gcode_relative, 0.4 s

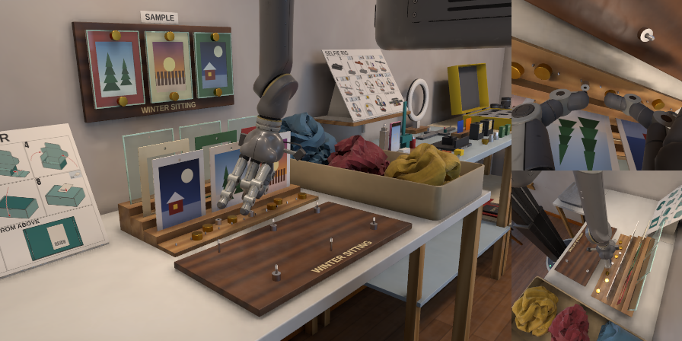R 547 -205 65, 19 10 -98, -13 99 8, 20, tips 0 -23 158, 30 124 157, 0 20 160, -30 118 163. Camera 16 666 401, 50 -83 -25, -86 -51 -3

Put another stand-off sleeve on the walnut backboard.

G91 G1 X18.2 Y-10.5 Z-19.5 A0.0 B-0.5 C-0.4 S19.7
M100 (ring) 0.0 -1.8 1.5
